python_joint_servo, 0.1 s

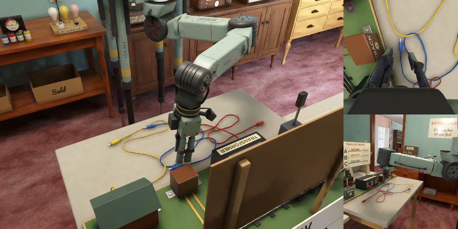R joints -32 98 90 94 78 85 -143, 746 -166 69, -1 -11 -99, -99 14 0, 38. Torso joints 618. Base. Camera 1258 -431 650, -72 33 -61, 42 91 -1
arm.servo_j([-0.565, 1.713, 1.563, 1.636, 1.364, 1.477, -2.501])
arm.gripper.move(0.038)
torso.move(0.618)
base.move(0.000, 0.000, 0.000)

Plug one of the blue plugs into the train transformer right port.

arm.servo_j([-0.565, 1.713, 1.563, 1.636, 1.364, 1.473, -2.513])
